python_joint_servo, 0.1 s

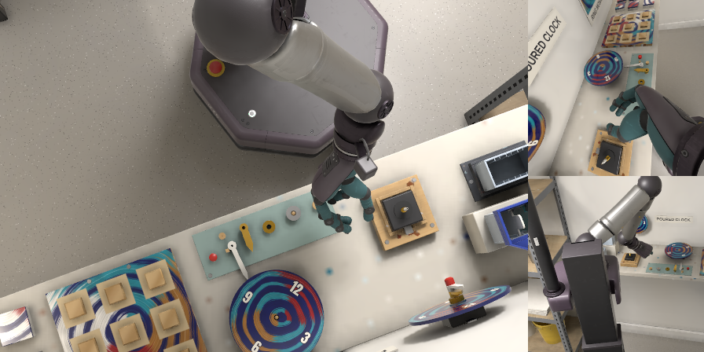R joints 64 61 34 126 31 -51 44, 440 -246 105, 75 5 -66, -29 -87 -39, 22, tips 15 28 124, 24 66 126, 6 64 125, -10 40 66, -21 39 60. Torso joints 859. Base. Camera 411 -420 1320, -10 8 -99, 61 79 1
arm.servo_j([1.113, 1.067, 0.585, 2.191, 0.538, -0.892, 0.775])
arm.gripper.move(0.022)
arm.move_thumb(0.015, 0.028, 0.124)
arm.move_index(0.024, 0.066, 0.126)
arm.move_middle(0.006, 0.064, 0.125)
arm.move_ring(-0.010, 0.040, 0.066)
arm.move_little(-0.021, 0.039, 0.060)
torso.move(0.859)
base.move(0.000, 0.000, 0.000)

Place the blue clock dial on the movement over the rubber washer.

arm.servo_j([1.192, 1.084, 0.628, 2.134, 0.663, -0.813, 0.877])
arm.gripper.move(0.017)
arm.move_thumb(0.015, 0.032, 0.124)
arm.move_index(0.024, 0.063, 0.125)
arm.move_middle(0.006, 0.063, 0.125)
